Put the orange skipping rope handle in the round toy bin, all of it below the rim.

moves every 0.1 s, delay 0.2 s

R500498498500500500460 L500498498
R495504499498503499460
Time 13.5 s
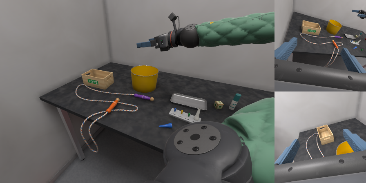C532 R507530411417522552553498585110e650498304 L349538351565526571575488435110e342610226

R486513501494509498460
R479520502491513497471e460442520
R475524502489515496500e453441525
R476525501489515496500e451449529
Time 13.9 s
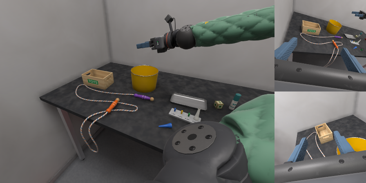C532 R503534412422526556559502581057e645491306 L349537351565526571575488435110e342610225

R477526500489516496500e450456533
R477525497489516496500e452464538
R476525494488516496500e454473542
R475525492488516496500e456482547
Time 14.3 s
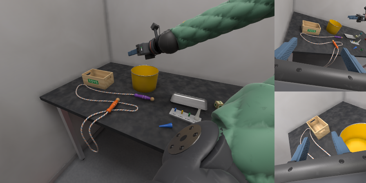C532 R493545413437540567575510565056e628469315 L349537351565526571575488435110e342610226

R475525489488516496500e461493551
R477524487489516496500e465503554
R478523483489516496500e469512558
R479522480488516496500e469520561
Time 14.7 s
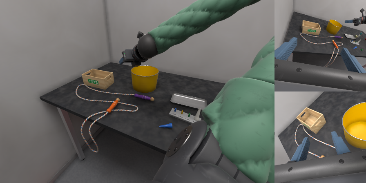C532 R482557409458556571590515541056e609462335 L349538351565526571575488435110e343610225

R479521477488516496500e468525564
R481520474488516496500e461519556
R482518472488516496500e450501540
R483518471488516496500e440489528
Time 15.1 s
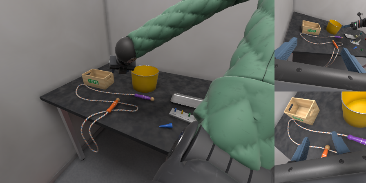C532 R473567400478570568598514516056e598469357 L350538351565526571575488435110e342610225

R483520472489516496500e443496531
R486524474488516496500e449508536
R488529478488516496500e447508533
R491532484488516496500e447504526 L502499500
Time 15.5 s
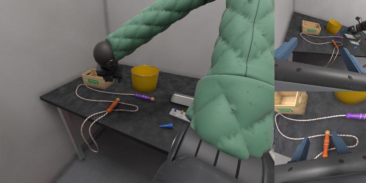C532 R467576390498581558599509491056e578468369 L350538351565526571575488435110e343610225

R494534489488515496500e457517530
R497532494490513497500e472529534
R501527499e483526527
R502518501498502500500e487514515
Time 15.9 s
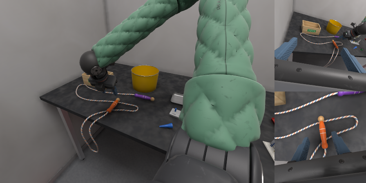C532 R464588385512589545596501471056e564470377 L350538351565526571575488435110e343610225

R501507500e490506507
hold
hold
L500498499
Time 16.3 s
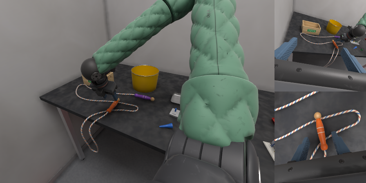C532 R464595385514590541595500468056e561477383 L350538351565526571575488435110e343610225

hold
hold
R501497498
hold
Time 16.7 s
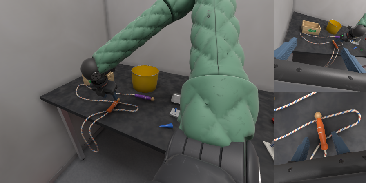C532 R464595385514590541595500468056e561477383 L350538351565526571575488435110e343610225

R501497498
hold
hold
R502512503
R504525507
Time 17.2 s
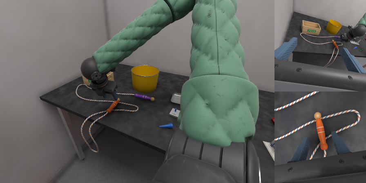C532 R464595385514590541595500468056e562477383 L350538351565526571575488435110e343610225

R505533509
R504530508501500500500
R503524506
R502517503
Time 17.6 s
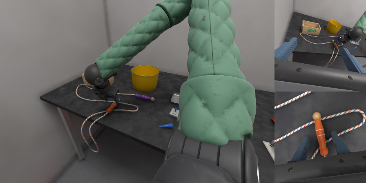C532 R466603388514590541595500468056e559481386 L350538351565526571575488435110e343610225

R501507501
R501501500
hold
hold
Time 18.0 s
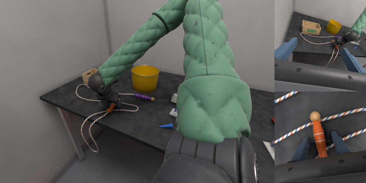C532 R466611390514590542595500468056e556484389 L350538351565526571575488435110e343610225

R500498499500501500460
R500498499500501500460
R500498498500500500460
R501498498500499500472
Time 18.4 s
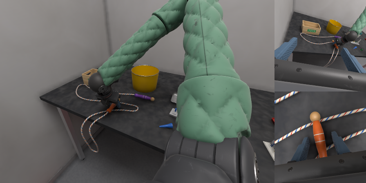C532 R466612390515590542594500467039e556484389 L350538351565526571575488435110e343610225

R501498499
hold
R501492500
R502480501
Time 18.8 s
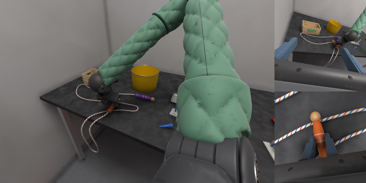C532 R466611390514590542595500468023e556484389 L350538351565526571575488435110e343610225

R505465505
R509453509
R513448515500501500500
R516447520499501500500
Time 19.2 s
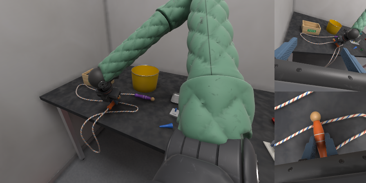C532 R468605391514590542595500468023e562482386 L350538351565526571575488435110e343610225

R519452525498501500500
R523455530498500501500
R527462534498500501500
R530468537498501500500
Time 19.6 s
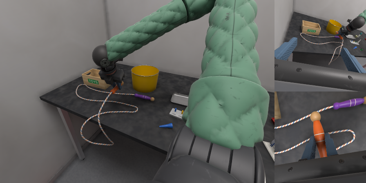C532 R475582401514591539594500467023e587482377 L350538351565526571575488435110e343610225

R532475540498501500500
R533482542498501500500
R534487543498500501500
R535491545498501501500e518515496
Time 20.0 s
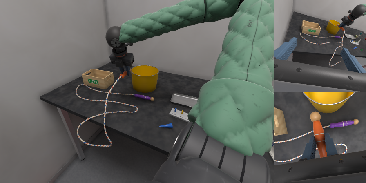C532 R487571417513593536594500466023e602490372 L350538351565526571575488435110e343610225

R535495545498501500500e513512498
R535497544498501500500e509511500
R531499540e507511502
R527499535499500500500e504509503
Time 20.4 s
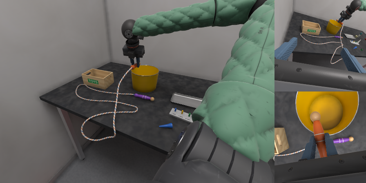C532 R501568436512594532594500466023e611496369 L350537351565526571575488435110e342610225

R523499529499500500500
R518498521
R512498513
R506498505500500500500
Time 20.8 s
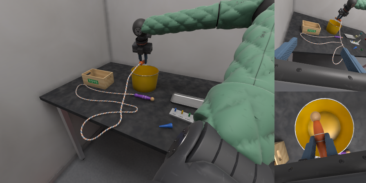C532 R511568449511595529594500465023e613498368 L349537351565526571575488435110e342610225

hold
hold
hold
hold
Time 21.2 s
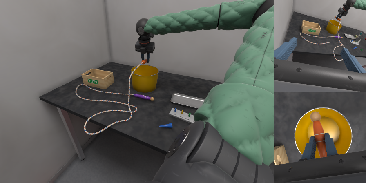C532 R514568452511595529594500465023e614498368 L349537350565526571575488435110e342610225

hold
R499498498
hold
R500498498
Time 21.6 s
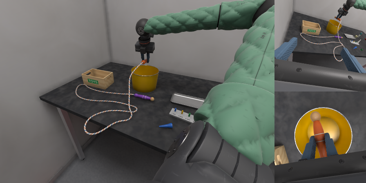C532 R514568452511595529594500465023e614498368 L349537351565526571575488435110e342610225

hold
hold
hold
hold
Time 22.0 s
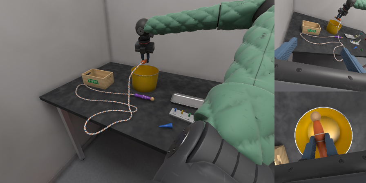C532 R513568452511595529594500465023e614498368 L349537351565526571575488435110e342610225

hold
hold
R501510498
R502523498
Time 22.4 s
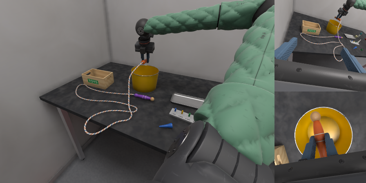C532 R513568452511595529594500465023e614498368 L349537351565526571575488435110e342610225

R502536498
R501542499e495516514
R500545498e493517516
R500544498
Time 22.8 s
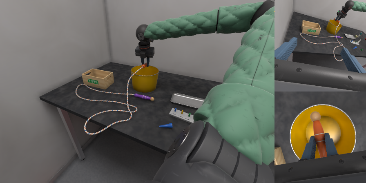C532 R514580452511595529594500465023e614502370 L349537351565526571575488435110e342610225

R501542498
R501537499
R500531499
R500526498
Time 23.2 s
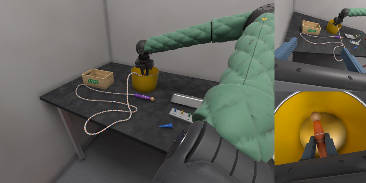C532 R514597452511595529594500465023e613507374 L349538351565526571575488435110e342610225

R500518498
R500511498
R500505498
hold
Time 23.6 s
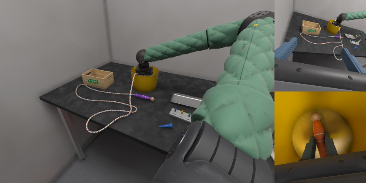C532 R514608452511595529594500466023e612511376 L349538350565526571575488435110e342610224

hold
R501499499500500500537
hold
hold
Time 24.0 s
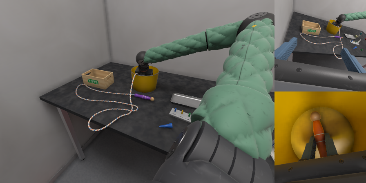C532 R514610452511595530594500466023e612512377 L349538350565526571575488435110e342610225

hold
hold
hold
R500495499
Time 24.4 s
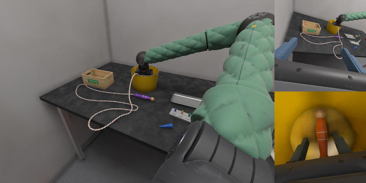C532 R514610452511595529594500466060e612512377 L349538351565526571575488435110e342610225

R500485499
R500471499
R500456498
R501448498
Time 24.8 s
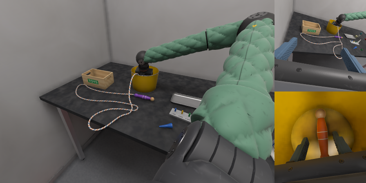C532 R514607452511595529594500466060e612510375 L349538350565526571575488435110e342610224

R501443498
R500442497e499485493
R499442492503500499500
R498445486506500498500
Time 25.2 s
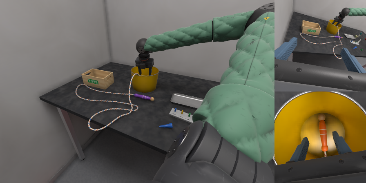C532 R514589452511595530594500466060e614505372 L349537350565526571575488435110e342610225

R496452477507500498500
R495463473506500498500
R496470473506500498500
R497478478505500498500
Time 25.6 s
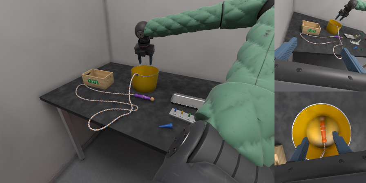C532 R513568447513593535594500466060e615495365 L349538351565526571575488435110e342610225

R498487486
hold
hold
hold
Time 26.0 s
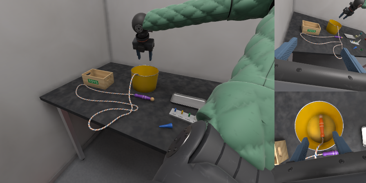C532 R511559438515590542594500466060e616489359 L349538351565526571575488435110e342610225

hold
hold
hold
hold
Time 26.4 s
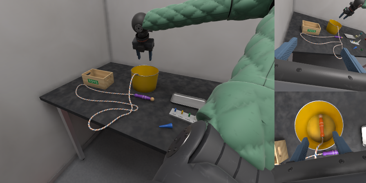C532 R511559438515590541594500466060e616489359 L349538351565526571575488435110e342610225

hold
hold
hold
hold
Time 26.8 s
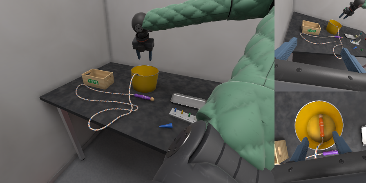C532 R511559438515590541594500466060e616489359 L349538351565526571575488435110e342610225

hold
hold
hold
hold
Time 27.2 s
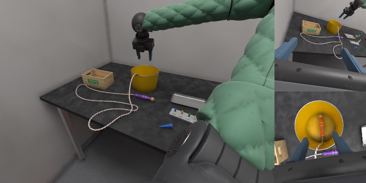C532 R511559438515590541594500466060e616489359 L349538351565526571575488435110e342610225

done
